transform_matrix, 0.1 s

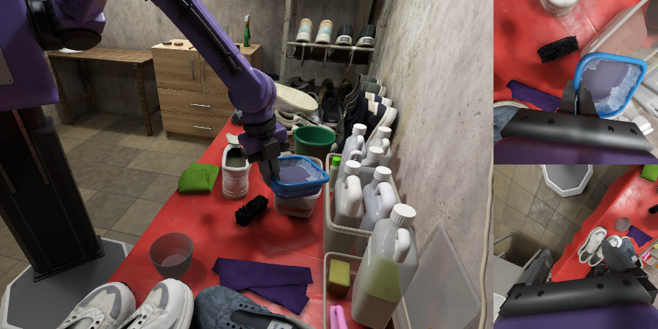R 424 9 447, 0 0 -100, 0 100 0, 94. L 497 538 140, 11 21 -97, 17 96 23, 10. Camera 908 212 510, -71 45 -54, 52 85 2
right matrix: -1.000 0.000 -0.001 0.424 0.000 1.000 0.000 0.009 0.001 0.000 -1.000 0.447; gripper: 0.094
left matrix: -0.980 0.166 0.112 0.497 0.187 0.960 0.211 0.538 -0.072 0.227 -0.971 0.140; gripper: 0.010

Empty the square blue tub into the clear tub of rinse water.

right matrix: -1.000 0.000 -0.001 0.424 0.000 1.000 0.000 0.010 0.001 0.000 -1.000 0.447
left matrix: -0.982 0.153 0.108 0.482 0.174 0.961 0.217 0.552 -0.071 0.232 -0.970 0.139; gripper: 0.000
